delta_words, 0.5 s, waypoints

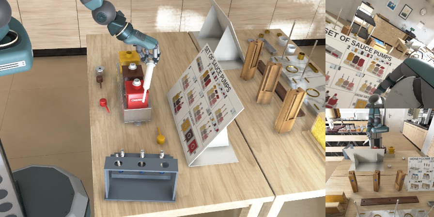R 1 630 1010, 21 97 14, 95 -17 -27, 6, tips 18 32 124, 17 61 126, 7 45 63. Base. Camera 1723, 4 64 77, 100 -7 0

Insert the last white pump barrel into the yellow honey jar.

R left 12 up 23 away 139 tipaway 24 cw 3 tipright 10 close 6t501522492i502479492m500500501 B500500500
